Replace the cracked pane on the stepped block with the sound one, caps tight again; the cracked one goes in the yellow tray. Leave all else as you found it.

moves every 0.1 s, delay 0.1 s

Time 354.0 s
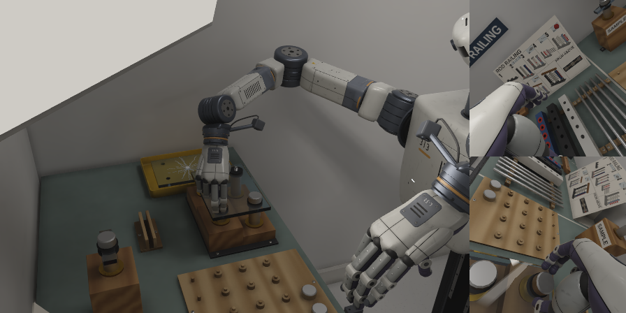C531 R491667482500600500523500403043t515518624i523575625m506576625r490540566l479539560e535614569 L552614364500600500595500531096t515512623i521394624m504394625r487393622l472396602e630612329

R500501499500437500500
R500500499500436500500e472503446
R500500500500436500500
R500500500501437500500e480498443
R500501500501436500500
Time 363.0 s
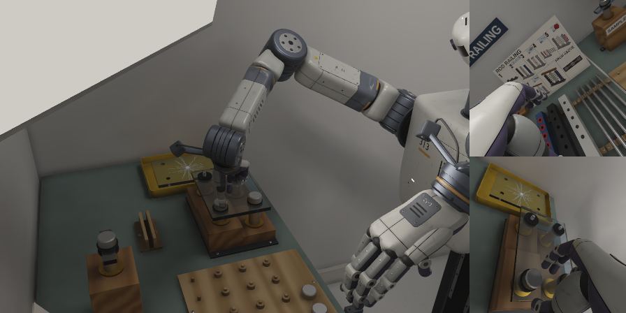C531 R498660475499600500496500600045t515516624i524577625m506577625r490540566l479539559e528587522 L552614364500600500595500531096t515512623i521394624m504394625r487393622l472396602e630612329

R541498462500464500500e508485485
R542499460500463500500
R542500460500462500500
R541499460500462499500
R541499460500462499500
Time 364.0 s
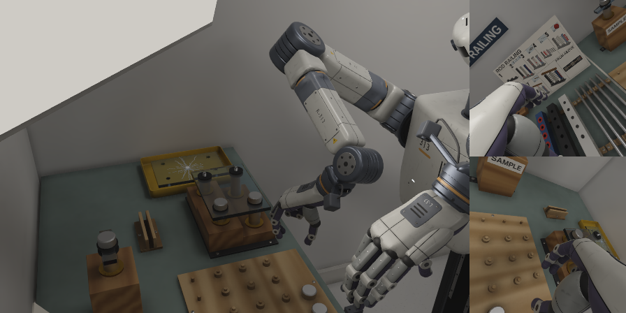C531 R534664440499600501404499528045t515516624i524577625m506577625r490540566l479539560e533581503 L552614364500600500595500531096t515512623i521394624m504394625r487393622l472396602e630612329

R518550483499458499500
R512552489499462499500
R508544493500470500500e485531502
R505532496500479500500e486532505
R502517498500489500500e490522506
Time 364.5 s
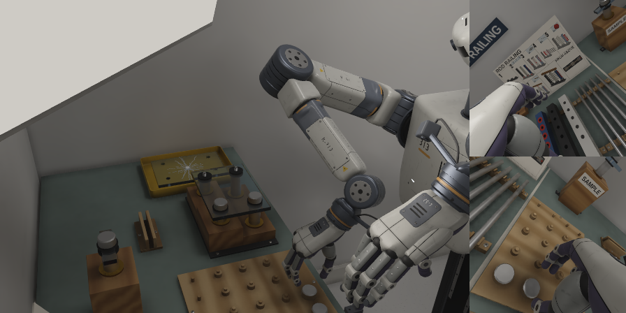C531 R541686434500600501405500470045t515516624i524577625m506577625r490540566l479539560e526595502 L552614364500600500595500531096t515512623i521394624m504394625r487393622l472396602e630612329

R500507500499495500500
R499501500499499500500
hold
hold
hold
R499507501e496512501
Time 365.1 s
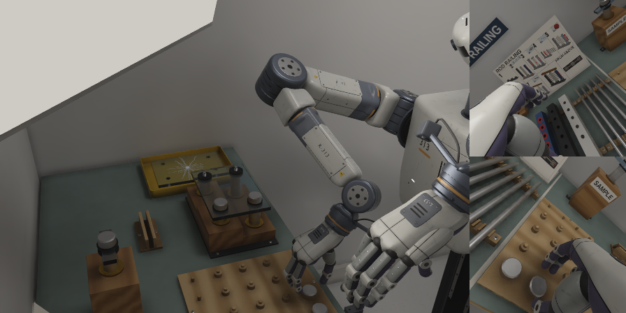C531 R541686434500600500406500467045t515516624i524577625m506577625r490540566l479539560e525598504 L552614364500600500595500531096t515512623i521394624m504394625r487393622l472396602e630612329

R499513501e493524502
R500516501e493525501
R500514500t500506500i500494500m500494500
R500508500t500512500i500488500m500488500
Rt500509500i500492500m500492500
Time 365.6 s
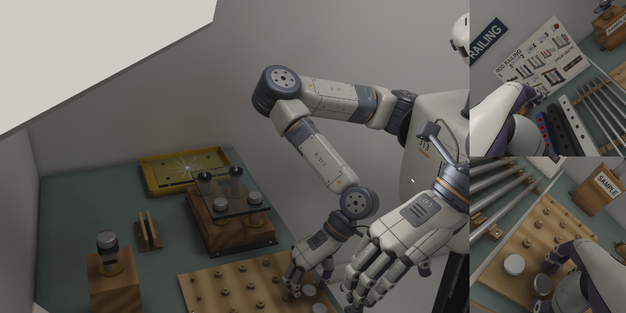C531 R541692435500600500405500468040t515519624i524574625m506574625r490540566l479539560e523606504 L552614364500600500595500531096t515512623i521394624m504394625r487393622l472396602e630612329

Rt500505499i499498499m500498499l500500499
Rt501509498i499498499m500498499r500500497l500500497
Rt501515496i499494499m500494498
R500499500i499493499m500493498r500500497
R500491500t501514496i499491498m500491497r500500497l501501498
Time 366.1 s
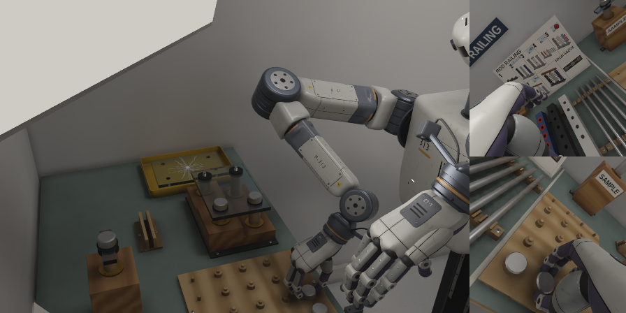C531 R541692435500600500405500468027t515527624i524568625m506569625r490540563l479539557e523606504 L552614364500600500595500531096t515512623i521394624m504394625r487393622l472396602e630612329

R499481501t501514496r500500497l501501498
R498466503500497500500l501501498
R496456505500493500500r500500497l500500498e506469526
R494446508500488500500e508464539
R491443513500486500500t501515496r500501497l500500498e511466549
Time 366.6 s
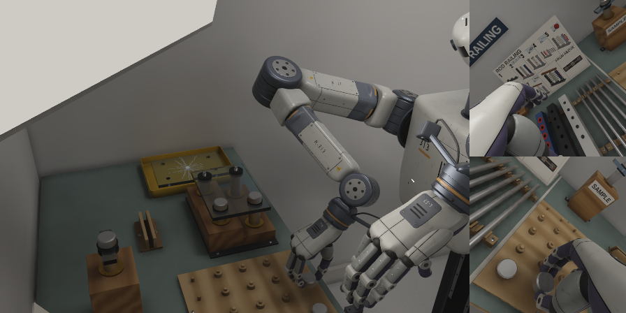C531 R540679436500600500407500462026t515527624i524568625m507568625r490540560l479540554e525595514 L552614364500600500595500531096t515512623i521394624m504394625r487393622l472396602e630612329

R484447522500483500500e512476563
R477455531500482500500l500501498e514487574
R470470540500482500500e515502580
R466484546500483499500r499501499e517515580
R464495550500484499500e521523576
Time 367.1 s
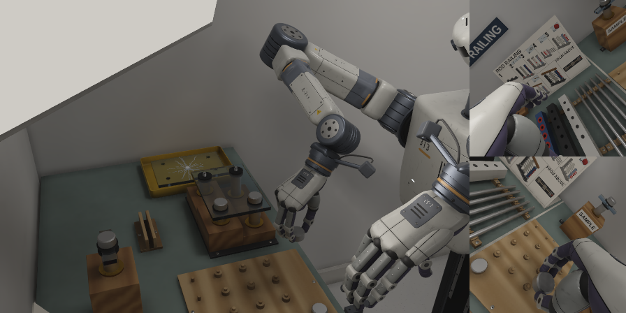C531 R528658452500600500423500436026t515527624i524568625m507568625r490541557l478541552e531591548 L552614364500600500595500531096t515512623i521394624m504394625r487393622l472396602e630612329

R464499549500484500500
R468501543501478500500r500502499l500501499
R474501536501471500500
R476500531500467501500
R478500529500465501500
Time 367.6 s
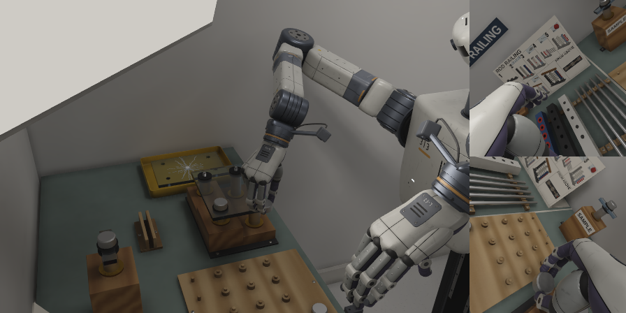C531 R515658470501600500449501414026t515527624i524568625m507568625r490543556l478542551e541603574 L552614364500600500595500531096t515512623i521394624m504394625r487393622l472396602e630612329

R478500528500464501500e505529515
R479500527500464500500e499527506
R478500530500460500500e495522500
R476500533500456500500e490511491
R474500536500451500500
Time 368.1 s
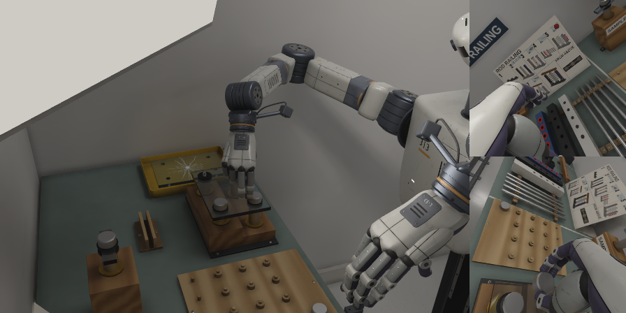C531 R504658484500600500507500400026t515527624i524568625m507568625r490543556l478542551e541614576 L552614364500600500595500531096t515512623i521394624m504394625r487393622l472396602e630612329

R471500539500447500500
R468500542500443501500
R466500545501440501500e470499456
R469501542501443500500e474495455
R476502533502453500500e480490461
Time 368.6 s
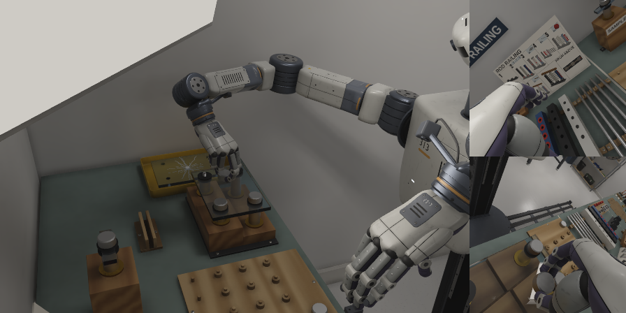C531 R489658504500600499582500443026t515527624i524568625m507568625r490543556l478542551e530616561 L552614364500600500595500530096t515512623i521394624m504394625r487393622l472396602e630612329

R482504524502463500500e488477467
R485504520502469501500e493465470
R485505520502471501500e496465470
R487507518501473501500e496476474
R490509514501477500500e497488481
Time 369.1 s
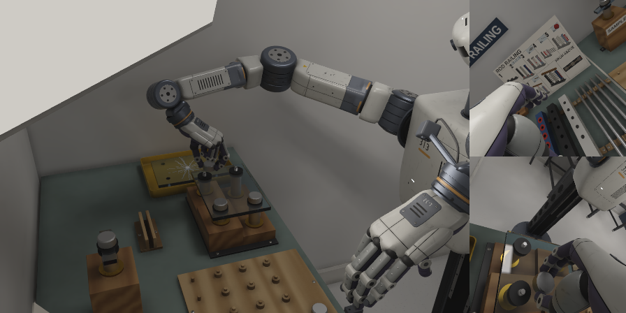C531 R481660515500600500600500497026t515527624i524568625m507568625r490543556l478542551e526604546 L552614364500600500595500531096t515512623i521394624m504394625r487393622l472396602e630612329

R494507508501486500500e498495489
hold
hold
hold
hold
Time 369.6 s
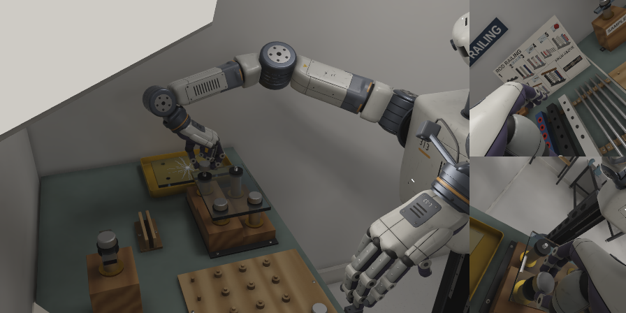C531 R479662518500600500599500514026t515527624i524568625m507568625r490543556l478542551e525603544 L552614364500600500595500531096t515512623i521394624m504394625r487393622l472396602e630612329

R500503499
R499505498
R499507498
R499507499
R500507500499500500500
R500506500499503500500
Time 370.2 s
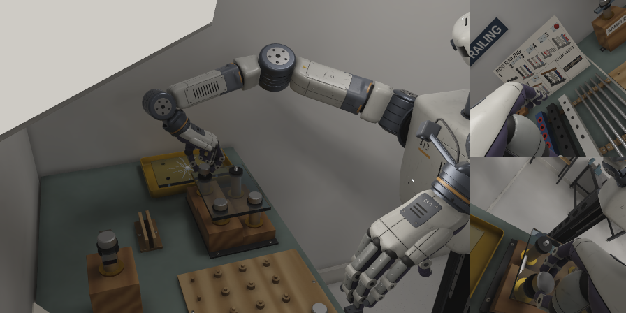C531 R478666517500600500599500514026t515527624i524568625m507568625r490543556l478542551e525604543 L552614364500600500595500531096t515512623i521394624m504394625r487393622l472396602e630612329

R500504500499523500500
R500502500500545501500
R500501500500559500500e512513539
R500501500500562500500
R500501499499563500500e525513555
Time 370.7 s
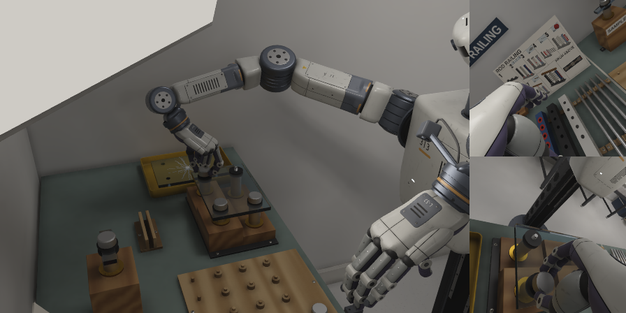C531 R478666518500600500591500458026t515526624i524567625m507568624r490543556l478542551e528609556 L552614364500600500595500530096t515512623i521394624m504394625r487393622l472396602e630612329

R500501499500564500500
R500501500500564500500
R500500499500563501500
R500500499499561501500e541500544
R500501499499558501500
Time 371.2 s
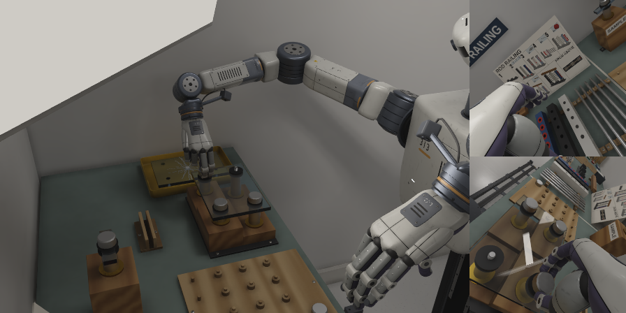C531 R478666518500600501509501400026t515526624i524567625m507567624r490543556l478542551e545611581 L552614364500600500595500531096t515512623i521394624m504394625r487393622l472396602e630613329

R500501499499553500500
R499500499499548500500
R499500499499544500500
R499501499500542500500t504516496i499494499m499493498
R500501499500542500500e504506504
